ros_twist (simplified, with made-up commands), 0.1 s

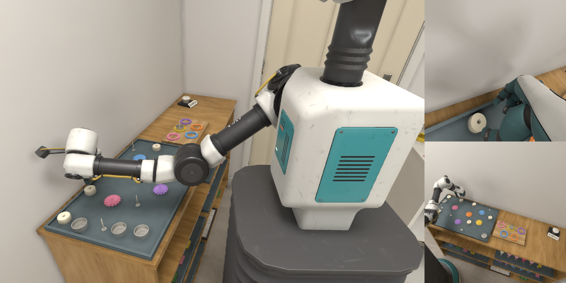R 646 -252 90, 7 0 -100, 40 -91 3, 27, tips 15 18 125, 15 75 126, 6 44 74, -9 40 66, -21 39 59. Base. Camera 234 415 650, -3 -85 -52, -100 1 4

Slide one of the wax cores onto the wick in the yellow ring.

twist: {linear: {x: 0.000, y: 0.000, z: 0.000}, angular: {x: 0.00, y: 0.00, z: 0.00}}
gripper: {position: 0.027}
thumb: {thumb_x: 0.000, thumb_y: 0.000, thumb_z: 0.000}
index: {index_x: 0.000, index_y: 0.000, index_z: 0.000}
middle: {middle_x: 0.000, middle_y: 0.000, middle_z: 0.000}
ring: {ring_x: 0.000, ring_y: 0.000, ring_z: 0.000}
little: {little_x: 0.000, little_y: 0.000, little_z: 0.000}
cmd_vel: {linear: {x: 0.000, y: 0.000}, angular: {z: 0.00}}
